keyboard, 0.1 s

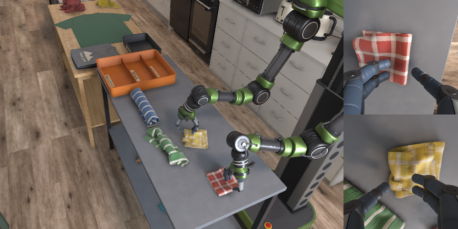R 139 1020 1058, 14 99 -1, 99 -14 -2, 38, tips 0 -28 145, 12 27 146, -12 27 146. L 321 1025 734, -5 99 14, 37 15 -92, 36, tips 0 27 146, 12 -26 147, -12 -26 147. Base. Camera 1083, 4 65 76, 100 -5 0

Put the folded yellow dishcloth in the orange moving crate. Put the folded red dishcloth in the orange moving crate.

R> f5 s1 z2 L> f5 x1
